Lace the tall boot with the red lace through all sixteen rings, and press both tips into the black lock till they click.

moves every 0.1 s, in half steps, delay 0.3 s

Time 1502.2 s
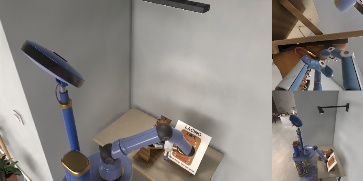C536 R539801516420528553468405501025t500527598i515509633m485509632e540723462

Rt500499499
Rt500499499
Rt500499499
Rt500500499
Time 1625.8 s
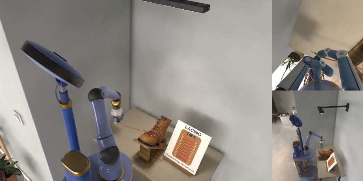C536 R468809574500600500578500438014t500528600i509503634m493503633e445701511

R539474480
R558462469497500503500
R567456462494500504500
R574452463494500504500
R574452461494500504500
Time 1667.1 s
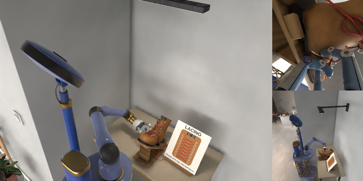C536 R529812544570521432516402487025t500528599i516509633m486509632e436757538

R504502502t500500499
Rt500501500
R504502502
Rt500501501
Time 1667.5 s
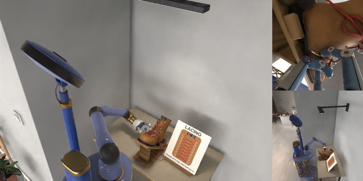C536 R529812544570521432516402487025t500527598i516509633m485509632e437757538

Rt500500502
hold
Rt500499499
Rt500499499
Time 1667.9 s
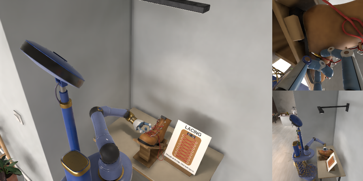C536 R530813545570521432516402487026t500528599i516509633m485509632e437758538

R501500498497502501500
R503500499497506501500t500500499
R503500499499508502500
R501500498499508502500
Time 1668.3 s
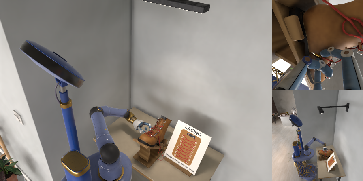C536 R530812544569520431516402487025t500527599i516509633m485509632e437758538

R501500498t500500501
hold
Rt500501502
hold
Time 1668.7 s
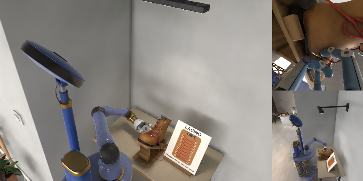C536 R530813544566520428517402488025t500527598i516509632m485509633e440758539

Rt500500498
Rt500499499
Ri498499501m502499501
Rt500499499i496498501m503498501
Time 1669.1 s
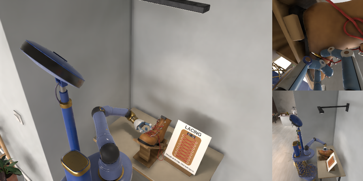C536 R530813544566520428517402488026t500528599i516509632m485508633e440758539

Rt500500499
Ri499500501
Rt500501501i501501502m500500501
Rt500501502i503501502m498501501
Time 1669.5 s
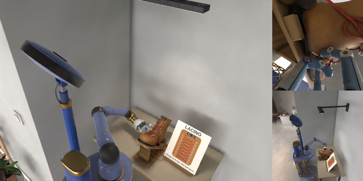C536 R530812544566520428517402488020t500527597i512507633m488507633e440758539

hold
Rm497501502
hold
hold
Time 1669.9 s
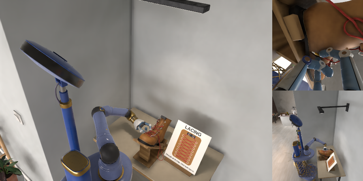C536 R530813544566520428517402488021t500528599i512507633m488507633e440758539

Rt500499499i497499501m503498501
Ri496498501m504498501
hold
Ri499500501m501500501
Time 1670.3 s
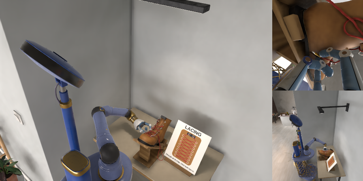C536 R529812545566520428517402488021t500528599i513507633m487507634e440758539

Ri502501502m498501502
Rt500501501
Rt500501502i504501502m496501502
hold
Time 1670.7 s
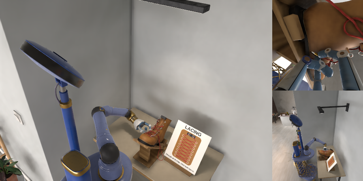C536 R529812545566520428517402488016t500527598i509505634m491505634e440758539

hold
Rt500499499i496498501m504498501
Ri495498499
hold
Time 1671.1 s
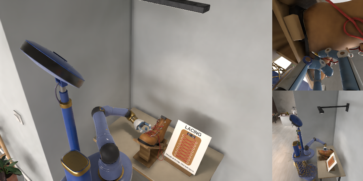C536 R529812545566520428517402488017t500528600i510505634m490505634e440758539

Rt500500499i499500500m501501501
Rm500501501
Rm499502501
Rt500500501
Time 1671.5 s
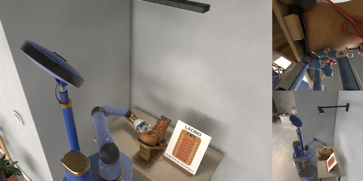C536 R529812545566520428517402488013t500527599i508504634m493503635e440758539

Rt500501502m499501502
Ri500501501m499501502
Rt500500498m498501502
Rt500499499
Ri501501501
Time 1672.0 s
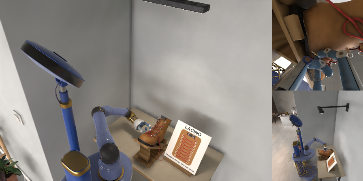C536 R529812545566520428517402488014t500528600i508504634m492504635e440758539

Rt500499499m497502502
R503500499t500500499m497502503
R500498500i502501502
R497496503t500500501
R496494505t500500502i497499499m503500499
R495492506t500501502
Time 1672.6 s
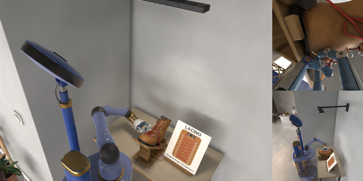C536 R529812545566520427517402488014t500527598i508504635m491504635e440758539

R494492508m504498498
R496494505t500500498i497499499
Rt500499499i497500500m503498499
hold
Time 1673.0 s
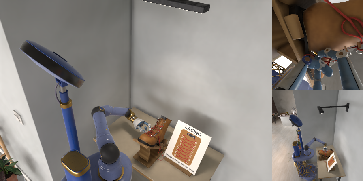C536 R528811546566521428517402487015t500527600i508503635m491505636e440758539

R500500500t500499499
Rt500500499i498501500
hold
hold
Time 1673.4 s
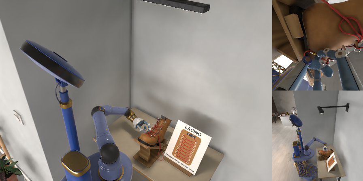C536 R528811546566520428517402487014t500527599i508503636m491504637e440758539

hold
hold
hold
hold
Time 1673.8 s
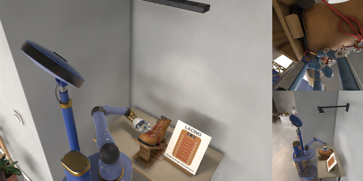C536 R528811546566520428517402488014t500527597i508503636m491504637e440758539

hold
hold
hold
hold
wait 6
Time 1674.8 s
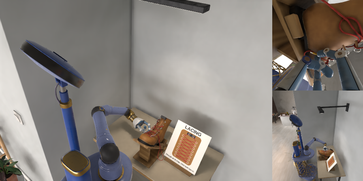C536 R528811546566520428517402488014t500527597i508503636m491504637e440758539

hold
R503506497
R505510494
R505508494
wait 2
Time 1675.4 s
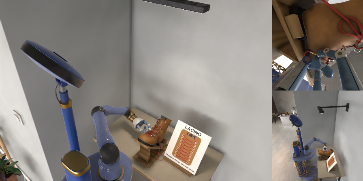C536 R528812546566520428517402488014t500527597i508503636m491504637e440758539

R503500499
R503500497
hold
hold
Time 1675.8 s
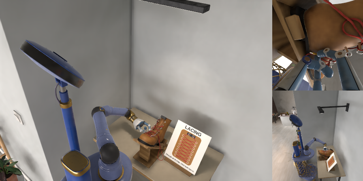C536 R529812546566520427517402488014t500527597i508503636m491504637e440759539

hold
R503500497
R504500495
hold
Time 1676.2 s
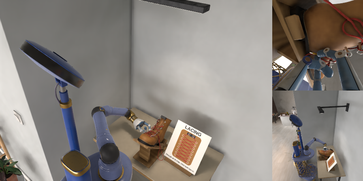C536 R529812545566520427517402488014t500527597i508503636m491504637e440759539

Rt500500501
hold
Rt500500502
Rt500501502i497500499
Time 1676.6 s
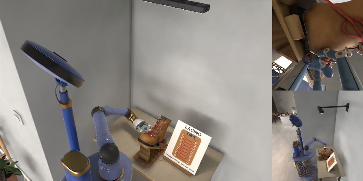C536 R529812545566520427517402488013t500527597i508503636m492503636e440758539

R500500500
R498498504
R495492506
R494488508
